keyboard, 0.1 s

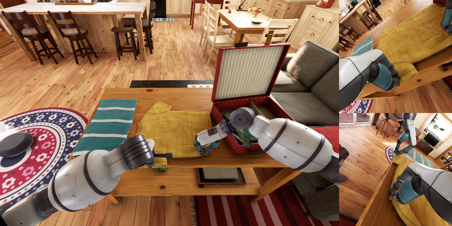R 166 633 368, -2 100 0, -100 -2 2, 0, tips 21 46 153, 31 64 155, 4 59 154. L -89 626 309, 1 99 -15, 12 -15 -98, 0, tips 21 -47 154, 30 -62 155, 7 -61 154. Base. Head 0 45. Camera 1448, 0 71 71, 100 0 0

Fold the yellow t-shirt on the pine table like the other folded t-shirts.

R> a2 s3 L> a1 s2
